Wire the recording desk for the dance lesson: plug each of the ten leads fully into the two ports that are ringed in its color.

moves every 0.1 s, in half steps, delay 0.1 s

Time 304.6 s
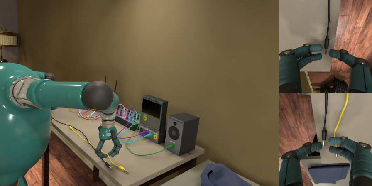C513 R475627472508599491575500566014t500484630i512515631m488515631e472539408 L340626627492599509425500434014t500516629i512485630m488485631e272563601

hold
hold
R497508503499504499500 L503508497
R495518506499508499500 L505520494501502501500
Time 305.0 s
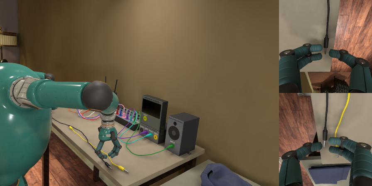C513 R475627472508599491576500565014t500484630i512515631m488515631e472539408 L339627628492599509425500434014t500516629i512485630m488485631e272563601

R495532509500512500500 L505532491
R495542509500512500500 L504540493500504500500
R496540504 L503540497
R499532501e508512512 L501532499
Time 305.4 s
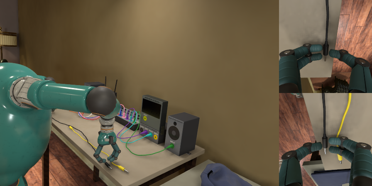C513 R474634473507599490581500559014t500484630i512515631m488515631e475544411 L340634626492599509423499436014t500516629i512485630m488485631e273567601

R500520500 L500520500
R500510500 L500510500
hold
R500504500
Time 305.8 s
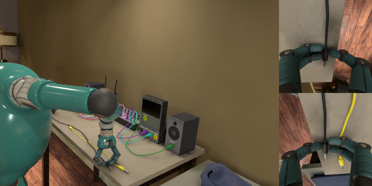C513 R474638474508599490581500559014t500484630i512514630m488515631e476546413 L340637626492599509423500436013t500516629i512486629m488485631e273570601

Ri500501501 L499504499i500499502
hold
Li500498503
hold
Rt500505500i500496501m500495500 Lt500495500i500503502m500505500
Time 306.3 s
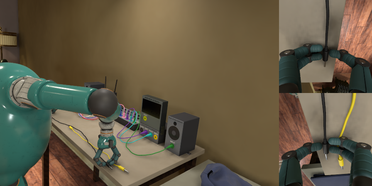C513 R474638474508599490581500559013t500484630i512514630m488515631e476546413 L341638626492599509423500436013t500516629i512486629m488485631e273570601

hold
Rm500495500 Lt500495500i500504501m500505500
Rt500500499i500501501m500499499 Lt500501500i500504501m500500499
Rt500506496i500495498m500493496 Lt500497498i500502500m500504498
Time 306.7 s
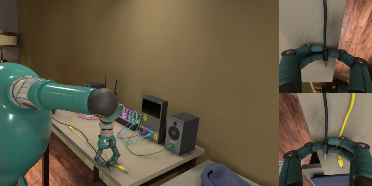C513 R474638474508599490581500559009t500487630i512512630m488513632e476546413 L341637626492599509423500436008t500513630i512488630m488488632e273570601

Rt500513491i500490495m500488493 Lt500490493i500506496m500509494
Rt500518487i500486492m500484490 Lt500484489i500511494m500514492
Rt500516489i500487493 Lt500483488i500513493m500515491
Ri500487493
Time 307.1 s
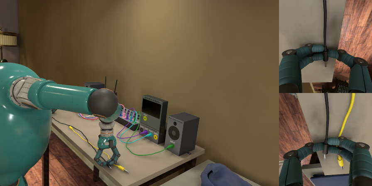C513 R474638474508599490581500559007t500488628i512512629m488512631e476546413 L341638626492599509423500436007t500513629i512489629m488488630e273570601

Rm500485491 Lm500515492
hold
hold
R496496502 L501498496
R493488505 L502490494
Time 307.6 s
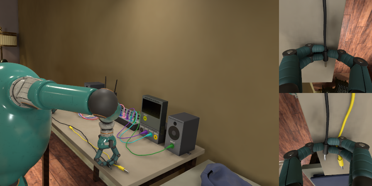C513 R474638474508599490581500559006t500489628i512511629m488512630e476546413 L341638626492599509423500436005t500512628i512490629m488489630e273570601

R494474510 L507478493
R494460516500498500500 L512466489
R492448525500494500500 L518454489501504501500
R495438533497488500500 L525442493501508501500
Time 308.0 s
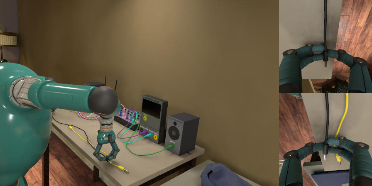C513 R473631476508599490580500560006t500489628i512511629m488512630e476544413 L342632624492599509423500436005t500512629i512490629m488489630e274568602

R504430538494480500500 L532436497499514501500
R510428543494474500500 L537436503499520501500
R516428546494468500500 L542434510499526501500
R517428547493466502500 L545432513499530501500e537466527
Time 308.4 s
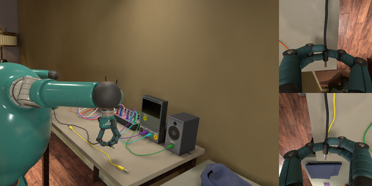C513 R473618484509599489571501570006t500489628i512511629m488512630e478541418 L349620623492599510417499444005t500512629i512490629m488489630e279564606

R520428547493464502500 L546434514499532501500e540452527
R521428548493464502500 L545434516499532502500e543452524
R520432550494464500500 L545434516499530501500e542460521
R520442553494464500500 L546436517499530502500e548468521
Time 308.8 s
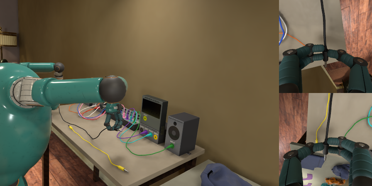C513 R478600495512598487548506588006t500489628i512511629m488512630e481537427 L360603627494599512405498468005t500512629i512490629m488489630e288556612

R523454555494464500500 L551444518499532501500e551476521
R526464558493466502500e508488560 L555454519497532500500e551478518
R528476562492466501500 L558468519497532500500e554482518
R528484565493464499500 L561478522500532500500e555486516
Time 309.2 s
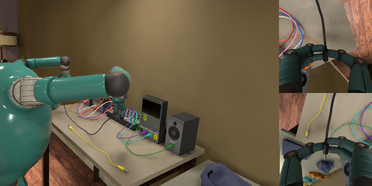C513 R482592506514598486526510596006t500489628i512511629m488512630e483535439 L369593630495599512401497488005t500512629i512490629m488489630e298550616

R527492566494464500500 L562488523499532501500e561494516
R530488566496464499500 L565488523500530500500e559492512
R530492566494464500500 L565492523500530500500e560498510
R528492568494464500500 L565492523500532500500e563502507
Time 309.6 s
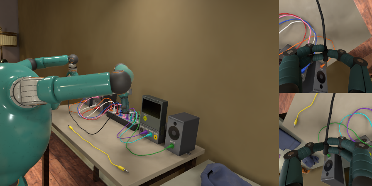C513 R489588522519597485496516599006t500489628i512511629m488512630e484535453 L384589635498599513401496514005t500512629i512490629m488489630e311548619

R528492568494464500500 L565494523499532501500e561494506
R530490566496464499500 L565492523499532501500e561486503
R526506561494466500500 L564494522499532501500
R523512558494466500500 L564492522500532500500
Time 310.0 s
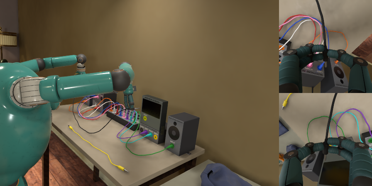C513 R496587536522597486471520593006t500489628i512511629m488512630e482535467 L399587640499599512407495538005t500512629i512490629m488489630e325547621

R517532550494468500500 L559500520500532500500
R512554540496470499500 L555510516501532501500
R508576531497474500500 L546522511501532501500
R503592524497474500500 L540534506499532501500
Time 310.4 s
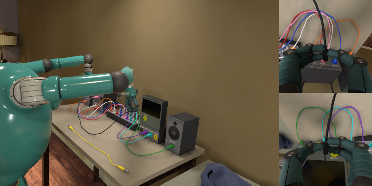C513 R499595546525596488450524583006t500489628i512511629m488512630e480539478 L411588644502599513419494558005t500512629i512490629m488489630e337547620

R501598523497476500500e495544517 L531546504499530501500
R503598521497478500500 L527552503500528500500
R504590520497482500500 L523554504500522500500
R507584517497486500500 L519554506499516501500
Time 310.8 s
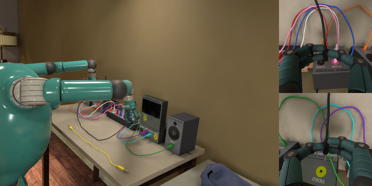C513 R500616551526596489437525573006t500489628i512511629m488512630e479549482 L418598645504599512434493574005t500512629i512490629m488489630e343551619

R508564515500490500500 L516544506500510500500
R509546511 L513532506
R507528507 L509522505
R504516504 L504514504
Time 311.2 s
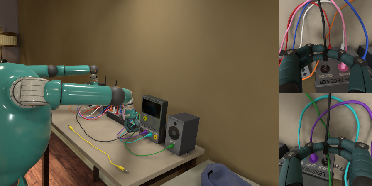C513 R501628554527596490432526569006t500489628i512511629m488512630e477557486 L421606646504599512438493578005t500512629i512490629m488489630e347556618

R500508503 L501508501
hold
R500500500 L500500500
hold
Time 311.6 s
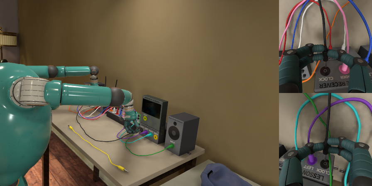C513 R502630554527596490432526569006t500489628i512511629m488512630e477559487 L422608647504599512438493578005t500512629i512490629m488489630e347557618

hold
R504498501499498499500 L501498501500502500500
R506498502499496499500 L503496503500504497500
R507498507499494501500 L507496504
R509498508499494501500 L507498507501502499500
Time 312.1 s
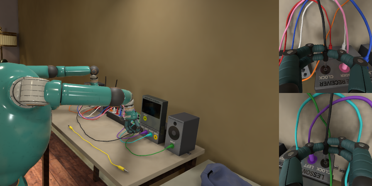C513 R503630555527596490431527568006t500489628i512511629m488512630e476559487 L422607647505599512439494579005t500512629i512490629m488489630e347557618

R510498509 L512500508
R510500509 L510500509
R510500509 L510500509
R509500508 L509500508
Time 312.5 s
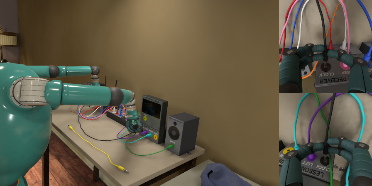C513 R505630556527596490430527566006t500489628i512511629m488512630e475559490 L424607648506599512440493580005t500512629i512490629m488489630e350557617

R506500505 L506500505
R504500504
L501500501
hold
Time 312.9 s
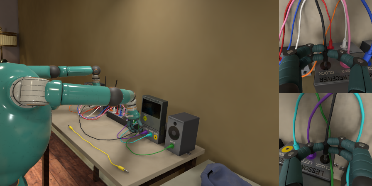C513 R506630558527596490430526566006t500489628i512511629m488512630e474559491 L425607650506599513440493580005t500512629i512490629m488489630e352557616

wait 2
R503500503 L501498501
R504500504 L504498504
R509500508 L509500508499500499500
R512500511 L513500512
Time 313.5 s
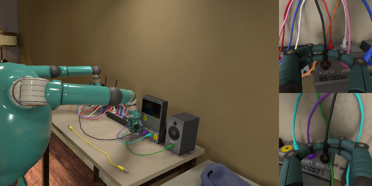C513 R507630558527596490430527566006t500489628i512511629m488512630e474560492 L426607650506599513440493580005t500512629i512490629m488489630e352556616

R516500515 L518500513
R518500516 L518500516
R518502516 L519500517
R522502517 L522500517501498499500
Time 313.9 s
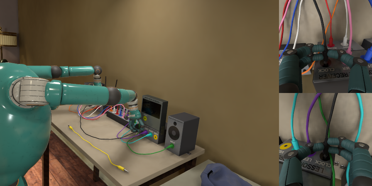C513 R509630560527596490430527566006t500489628i512511629m488512630e471560496 L428607652506599512440494580005t500512629i512490629m488489630e356556615

R524502518 L521500519
R518502516 L519500517
R515502510
hold
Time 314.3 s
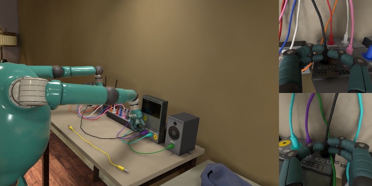C513 R511629562527596490430527566006t500489628i512511629m488512630e469561499 L430607653506599512439494579005t500512629i512490629m488489630e360556613

R507502504 L507498507
R501502501 L503498503
R501502499501502501500 L501498501
hold
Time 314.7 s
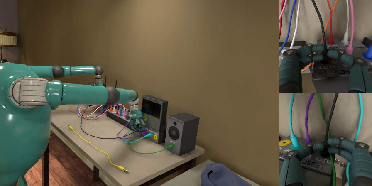C513 R511629562527596490430527566006t500489628i512511629m488512630e470561498 L430607653506599512439494579005t500512629i512490629m488489630e359556614

hold
Rt500515490 L501498501t500483489i500513493m500516491
R500500500500500500500t500511493i500491495m500489494 L500498500499500499500t500488492i500509495m500511494
R499494501t500502498i500498499m500497498 L500492500t500497498i500501499m500503498
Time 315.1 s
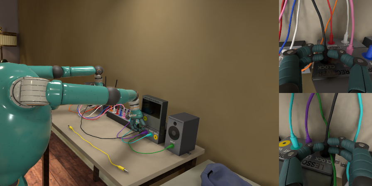C513 R510629562527596491430526566006t500489628i512511629m488512630e470561497 L430607653506599512439494579005t500512629i512490629m488489630e358556614

R497484500t500496501i500503501m500502500 L498486499t500503500i500496501m500497500
R489468498500502500500t500495501i500504501m500503500 L494472492500498500500t500504501i500495501m500496500
R480450493501506498500e514464481 L485460484500494500500t500504500
R469442481503512500500e523456467 L471464472500486500500
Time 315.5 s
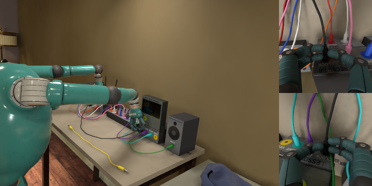C513 R510626562527596491430526567010t500486629i512513630m488513631e472559496 L429604653507599512439495579009t500514629i512487630m488487631e357555615

R464436468503516500500 L463470460500480500500t500501500e447486520
R466442457504522501500 L461478450500474500500e446490519
R470454447504528501500 L465488443500468500500e454498513
R479472436504534501500 L474500442501464499500e468504506
